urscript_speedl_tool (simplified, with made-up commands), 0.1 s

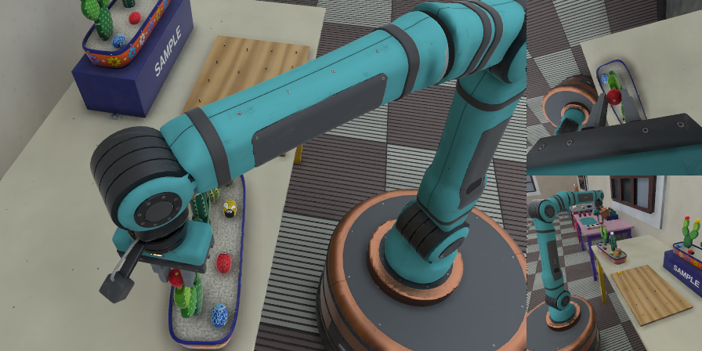R -123 569 276, 0 100 1, -98 0 20, 25. Camera 1583, 0 78 62, 100 0 0

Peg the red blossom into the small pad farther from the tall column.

speedl(in_tool([0.023, 0.007, 0.010, 0.07, -0.10, 0.00]), a=5)
rq_move(255)
